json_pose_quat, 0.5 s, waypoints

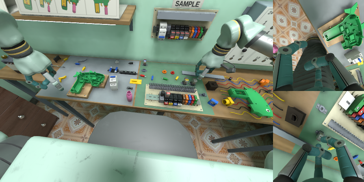R 524 -306 78, 0 0 -100, -3 100 0, 22, tips 0 26 109, 13 8 147, -13 7 147. L 324 401 147, 0 0 -100, 100 0 0, 60, tips 0 -28 106, 38 -22 147, -37 -22 146. Base. Head 7 55. Camera 97 9 475, 57 7 -82, 12 -99 0
{"right": {"position": [0.524, -0.306, 0.078], "rotation": [0.001, -0.016, 1.000, 0.001], "gripper": 0.022, "thumb": [0.000, 0.026, 0.109], "index": [0.013, 0.008, 0.147], "middle": [-0.013, 0.007, 0.147]}, "left": {"position": [0.324, 0.401, 0.147], "rotation": [0.000, -0.706, -0.708, 0.001], "gripper": 0.060, "thumb": [0.000, -0.028, 0.106], "index": [0.038, -0.022, 0.147], "middle": [-0.037, -0.022, 0.146]}, "base": [0.000, 0.000, 0.000], "head": [0.122, 0.953]}

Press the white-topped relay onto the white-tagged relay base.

{"right": {"position": [0.527, -0.308, 0.072], "rotation": [0.000, 0.003, 1.000, 0.001], "middle": [-0.014, 0.008, 0.147]}}
